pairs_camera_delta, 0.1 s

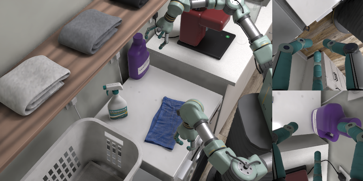R 108 -277 1782, -41 63 66, -46 -77 45, 91, tips 0 -54 147, 46 27 146, -46 27 147. L 219 230 1411, 3 65 76, 63 -61 49, 26, tips 0 21 146, 18 -11 146, -18 -11 147. Camera 2325, -4 -65 -76

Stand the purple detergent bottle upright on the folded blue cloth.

R: position x=-19 y=-24 z=+20 rotation rx=+2.4 ry=-5.3 rz=-1.5 grip=+1 thumb thumb_x=+0 thumb_y=+0 thumb_z=+0 index index_x=+0 index_y=+0 index_z=+0 middle middle_x=+0 middle_y=+0 middle_z=+0 | L: position x=-1 y=+0 z=+0 rotation rx=-0.1 ry=+0.1 rz=-0.2 grip=+1 thumb thumb_x=+0 thumb_y=+1 thumb_z=+0 index index_x=+1 index_y=-1 index_z=+1 middle middle_x=+0 middle_y=+0 middle_z=+0
